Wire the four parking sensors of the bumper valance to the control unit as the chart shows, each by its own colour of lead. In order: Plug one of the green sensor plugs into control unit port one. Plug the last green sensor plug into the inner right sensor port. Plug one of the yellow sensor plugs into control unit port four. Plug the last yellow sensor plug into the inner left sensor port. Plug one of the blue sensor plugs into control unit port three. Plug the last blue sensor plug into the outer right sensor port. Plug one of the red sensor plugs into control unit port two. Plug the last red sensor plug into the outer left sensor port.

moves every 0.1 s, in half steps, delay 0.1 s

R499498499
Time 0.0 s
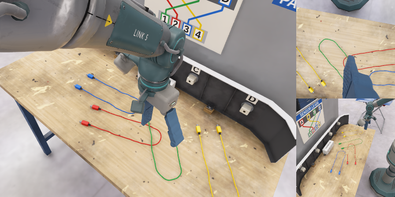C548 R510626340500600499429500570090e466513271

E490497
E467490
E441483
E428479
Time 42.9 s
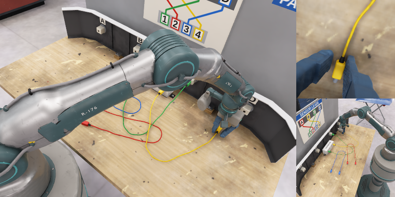C548 R589696383500600500422500562015e517577348

hold
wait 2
R496486501
R493472503
R481440508
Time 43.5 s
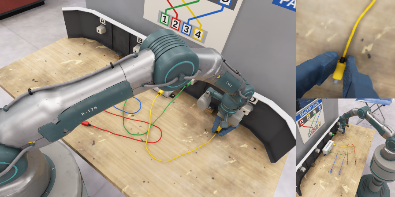C548 R588695383500600500422500562014e517577348

R466412512
R441398517
R417406518
R397424519
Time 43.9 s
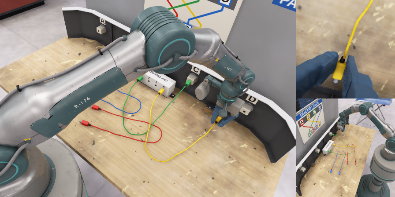C548 R582679386501600500422500562014e510562348

R381446519
R372468516
R369480513
R368488514500498503500
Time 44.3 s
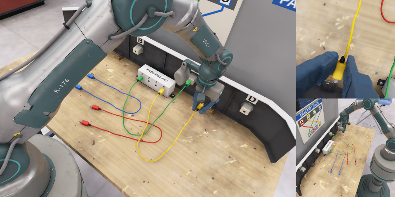C548 R558667390501600500422501563014e495542349

R369492519
R369494528
R373496540
R380498555
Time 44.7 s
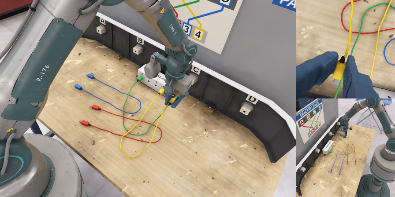C548 R531666394501600500421501562014e480531351

R387500570
R398502584
R407504595
R420506605
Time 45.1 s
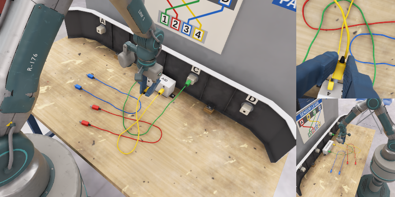C548 R507666408501600499421501562014e468529358

R427506611
R434508613
R438508615503498500500
R449506619
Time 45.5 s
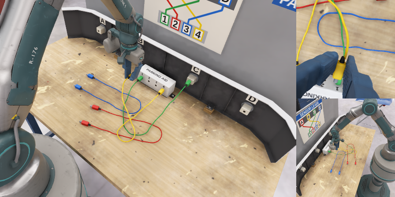C548 R491667431501600499421501562014e461535370

R466504621
R496502615
R524502598
R530500568
